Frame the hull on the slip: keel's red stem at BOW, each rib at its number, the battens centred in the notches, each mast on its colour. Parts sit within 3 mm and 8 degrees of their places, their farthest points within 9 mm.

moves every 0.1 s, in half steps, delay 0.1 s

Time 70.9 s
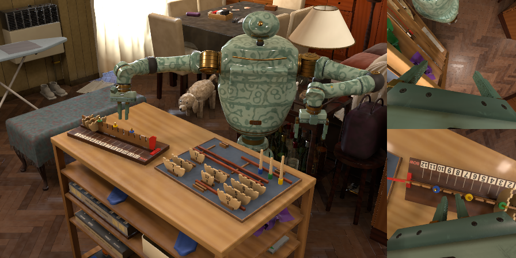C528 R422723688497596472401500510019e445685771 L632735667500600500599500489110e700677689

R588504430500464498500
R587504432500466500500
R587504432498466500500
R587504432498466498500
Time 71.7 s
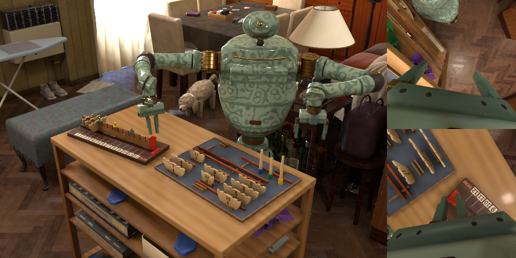C528 R460725657512596474409500459019e444669743 L632735666500600500599500490110e700677689

R584508431498466500500
R581516435498468500503
R564538451498476498500
R544556465498482498500
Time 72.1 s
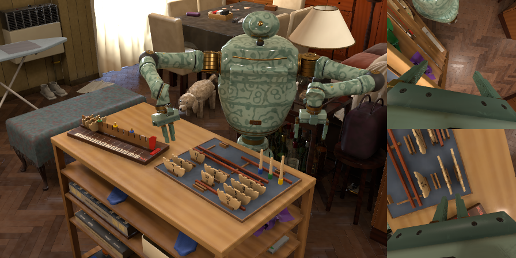C528 R479727643518596478422500437022e450663724 L632735666500600500599500490110e700676689

R521554482
R507540493
R500520498
hold
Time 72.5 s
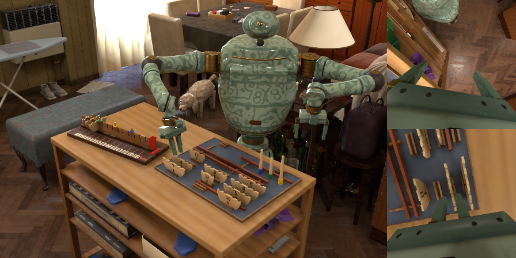C528 R485738638520596479428500431022e453667716 L631735666500600500599500489110e700677689

hold
R500500500500498500500
hold
R500500502500500500500
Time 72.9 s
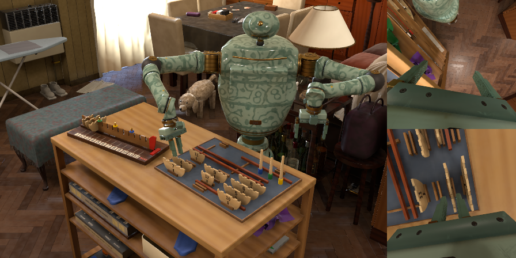C528 R485739638520596479428500431022e453667716 L632735666500600500599500490110e700677689

hold
hold
R500498500
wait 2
R498510500
R498524500500500500496
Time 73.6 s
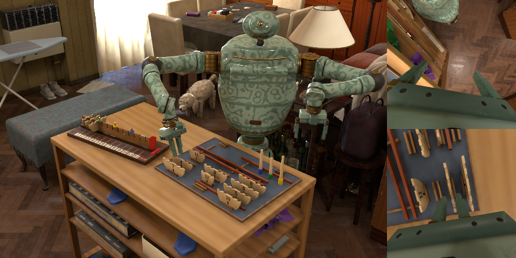C528 R485739638520596479428500431022e453667716 L632735666500600500599500489110e700677689

R498534502
R500538502
R500534500
R500526500
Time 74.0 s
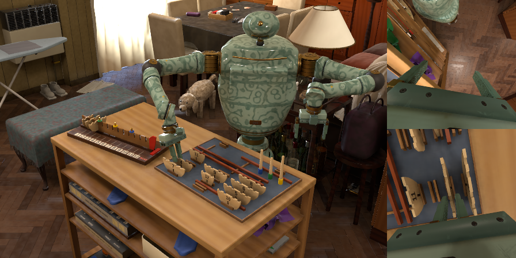C528 R485747638521596479428500430018e453670715 L632735666500600500599500489110e700677689

R500512502
R500502502500500500497
R500498502500500500497
R500498500500500500485
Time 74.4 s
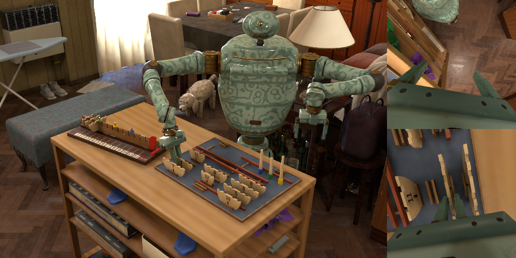C528 R485750638521596479428500431015e454672714 L632735666500600500599500489110e700677689

hold
hold
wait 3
R500482502
R500462502
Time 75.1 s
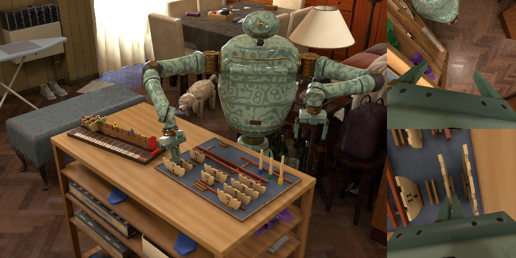C528 R485750638521596479428500431005e454672714 L632735666500600500599500489110e700677689

R500438500e496466513
R496418503500502500500
R484408513500508500500
R470410526500514500500
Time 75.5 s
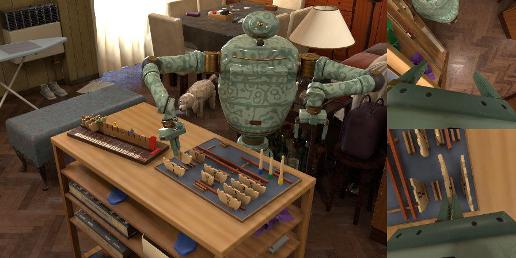C528 R484737638520596478428500431005e453666717 L632736666500600500599500489110e700677689

R448434545502522500500
R430456558502530500500
R421476564500534500500
R417486567500534500500
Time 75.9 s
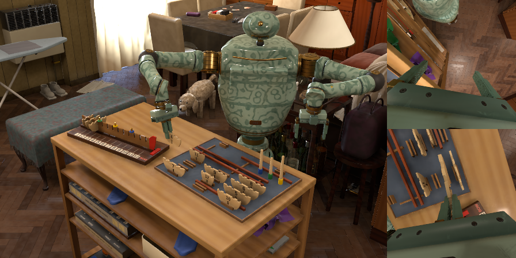C528 R474722647517595475417500444005e447663731 L632736666500600500599500489110e700677689

R416490569502536500500
R416492569502536500500
R416492569502536502500
R416490569502536502500
